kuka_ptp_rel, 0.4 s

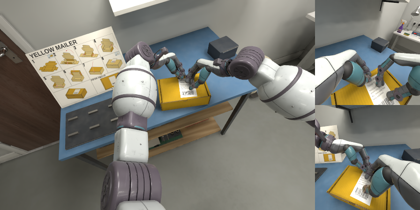R joints 50 23 -31 97 31 -63 58, 790 -32 877, 6 59 -81, 98 -18 -6, 21, tips 21 36 153, 29 79 155, 6 77 153. L joints 73 13 -38 55 73 -70 -1, 858 -13 874, -41 -43 -80, -84 53 14, 0, tips 22 -52 153, 30 -68 154, 6 -59 150. Torso joints 498. Base. Camera 377 206 1426, 55 -8 -83, -33 -94 -12

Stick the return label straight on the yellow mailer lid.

R: PTP_REL {A1 1.84, A2 -0.72, A3 0.10, A4 -3.25, A5 1.08, A6 0.79, A7 -1.58}
R: GRIP(29.5)
R: SET_middle({middle_x -0.6, middle_y 2.4, middle_z 0.7})
